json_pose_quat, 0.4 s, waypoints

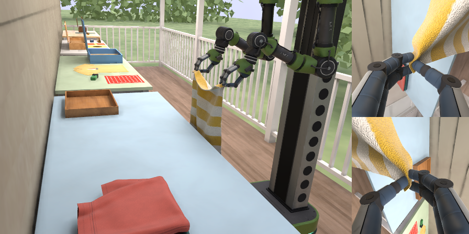R 493 -160 286, 82 -1 -58, 58 -1 82, 0, tips 0 -10 144, 12 3 146, -12 3 146. L 495 162 286, 82 -1 -57, -57 1 -82, 0, tips 0 10 144, 12 -3 146, -12 -1 145. Base. Camera 1130 1373 598, -30 -89 -34, -95 31 4
{"right": {"position": [0.493, -0.160, 0.286], "rotation": [0.327, 0.633, 0.623, 0.324], "gripper": 0.000, "thumb": [0.000, -0.010, 0.144], "index": [0.012, 0.003, 0.146], "middle": [-0.012, 0.003, 0.146]}, "left": {"position": [0.495, 0.162, 0.286], "rotation": [0.325, -0.624, 0.631, -0.327], "gripper": 0.000, "thumb": [0.000, 0.010, 0.144], "index": [0.012, -0.003, 0.146], "middle": [-0.012, -0.001, 0.145]}, "base": [0.000, 0.000, 0.000]}

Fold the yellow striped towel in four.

{"right": {"position": [0.493, -0.161, 0.286], "rotation": [0.328, 0.632, 0.623, 0.324], "thumb": [0.000, 0.021, 0.123], "index": [0.012, -0.022, 0.130], "middle": [-0.012, -0.022, 0.130]}, "left": {"rotation": [0.326, -0.624, 0.630, -0.328], "thumb": [0.000, -0.020, 0.124], "index": [0.012, 0.022, 0.131], "middle": [-0.012, 0.023, 0.130]}}
